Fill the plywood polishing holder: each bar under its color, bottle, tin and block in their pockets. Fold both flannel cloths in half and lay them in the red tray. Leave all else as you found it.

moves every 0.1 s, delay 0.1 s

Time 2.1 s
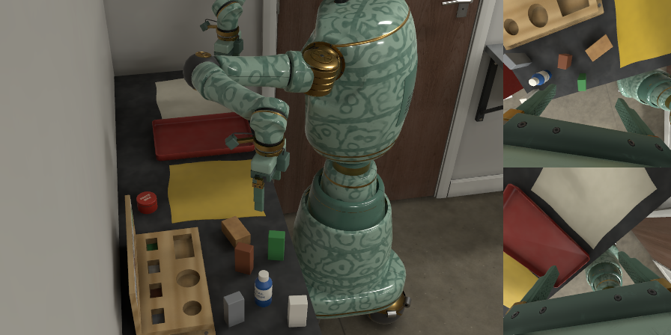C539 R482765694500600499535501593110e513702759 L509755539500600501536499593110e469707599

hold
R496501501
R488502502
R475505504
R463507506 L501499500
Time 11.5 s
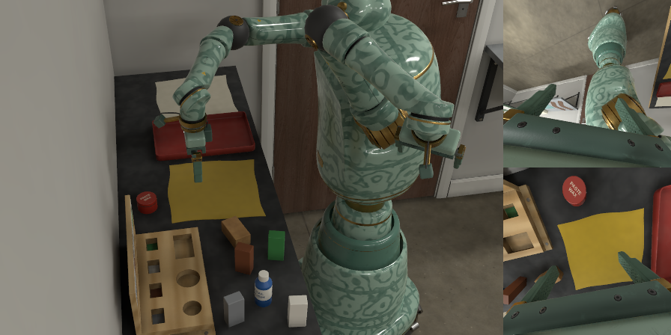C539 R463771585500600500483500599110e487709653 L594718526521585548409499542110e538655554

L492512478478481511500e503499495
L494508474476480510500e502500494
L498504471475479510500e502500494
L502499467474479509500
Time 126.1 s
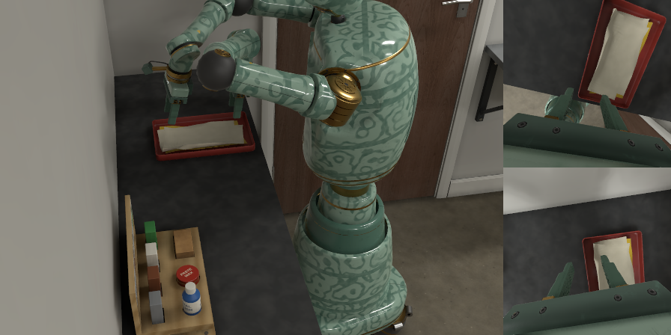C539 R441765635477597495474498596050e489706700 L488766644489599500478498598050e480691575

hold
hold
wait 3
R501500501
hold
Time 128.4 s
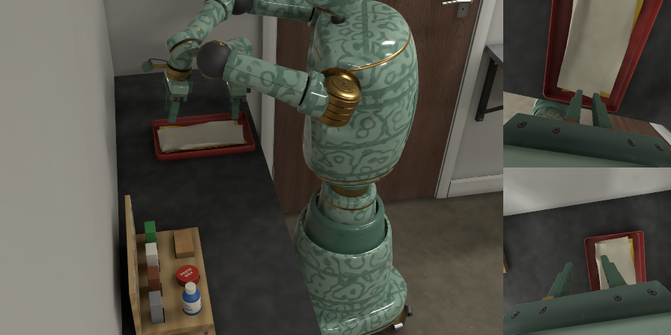C539 R441764635477597494473500596050e489705701 L487786666495600499481500598018e477701602

L500524514500501499500e500515517
R500500501500500499500 L500527510e498521513
L500524503e498517507
L501519500
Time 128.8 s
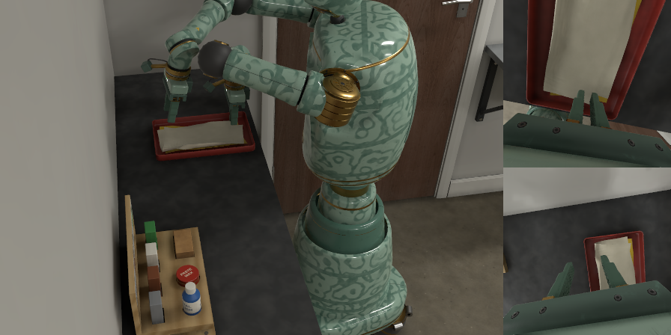C539 R441764635478597494474500596050e489706701 L486796670496600499482501598012e478704608

R501499499 L501512500
L500505500
hold
hold
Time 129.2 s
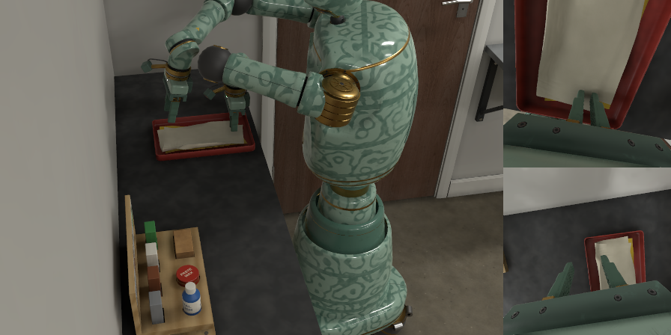C539 R441764635478597494473500596050e489706701 L486800670496600499482500598012e477708609

L499500502
L498500504
L497500506
L496500507e503497507
hold
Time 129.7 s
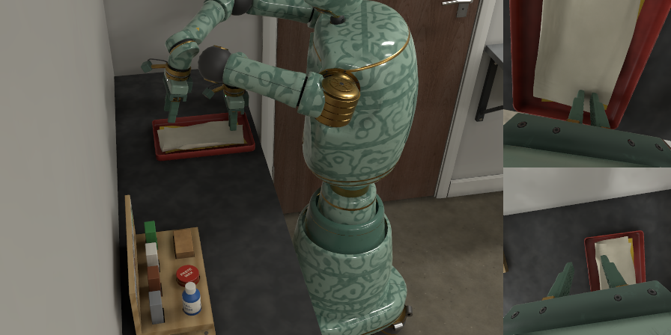C539 R441764635478597494473500596050e489706701 L485800672496600499482500598012e477709610

hold
L500499500
hold
L500498500
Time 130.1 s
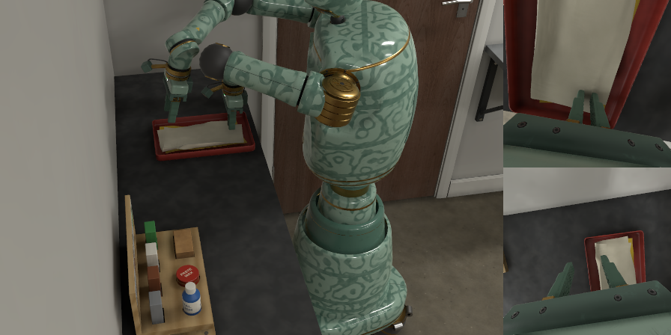C539 R441764635478597494473500596050e489706701 L484800673496600499482500598012e478708612

L501492500
L501483499500500500503
L502474495
L503468488500500500510
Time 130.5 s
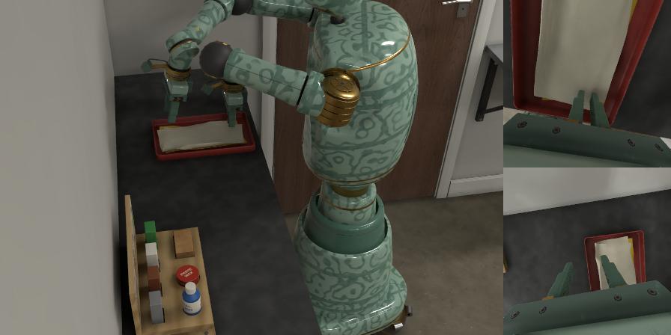C539 R441764635478597494473500596050e489706701 L484797673496600499482500598015e478705611

L504466478500500501500
L505468469499500502511
L506469464499500502500
L507469463499500502509
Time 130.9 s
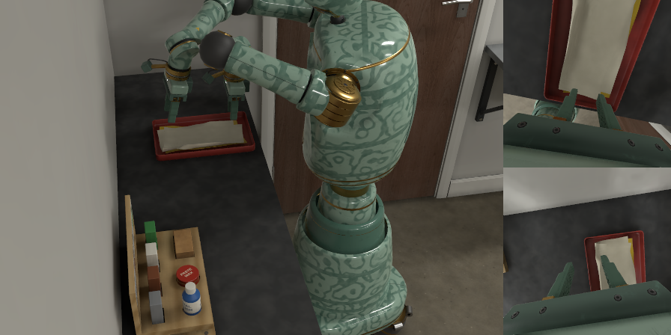C539 R441764635478597494473500596050e489706701 L486783664494600499482500598036e480693601

L507470463499499502500
L507472466499499502505
L505478473
L504485482499500501500
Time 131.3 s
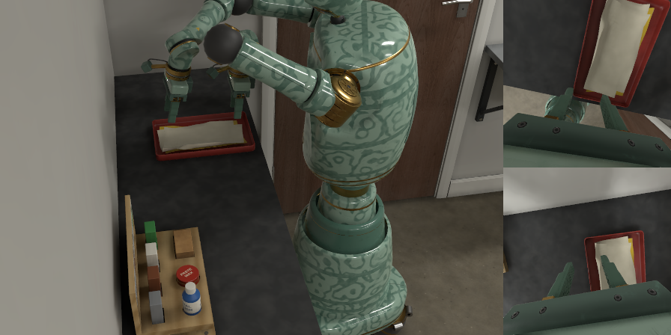C539 R441764635478597494473500596050e489706701 L489770648490599499482499598050e484681585

L502493491
hold
hold
hold
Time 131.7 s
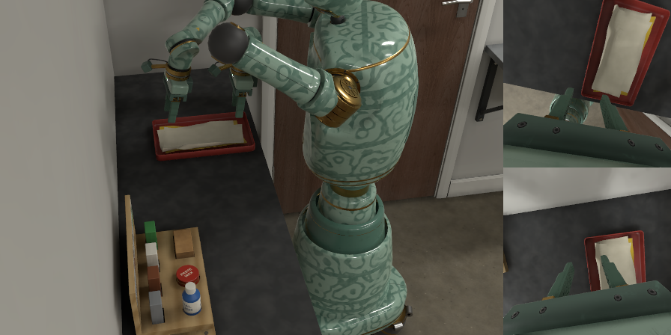C539 R441764635478597494473500596050e489706701 L490766643489599498482500598050e486678580

L501499500
hold
hold
hold
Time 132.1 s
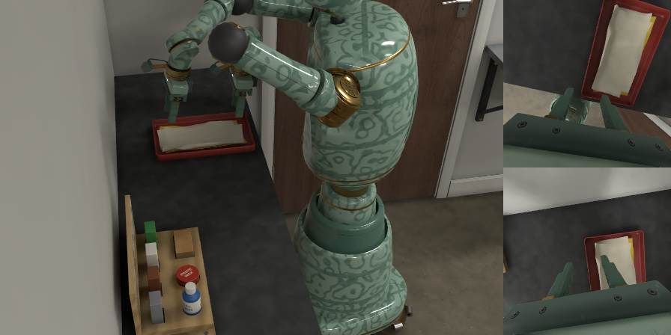C539 R441764635478597494473500596050e489706701 L490766643489599498482500598050e486678580

hold
hold
hold
hold
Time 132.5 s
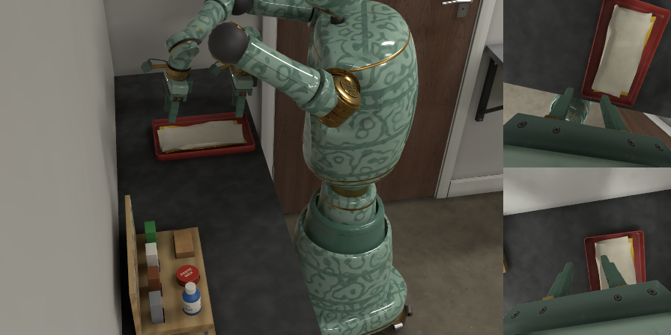C539 R441764635478597494473500596050e489706701 L490766644489599498482500598050e486678581

done
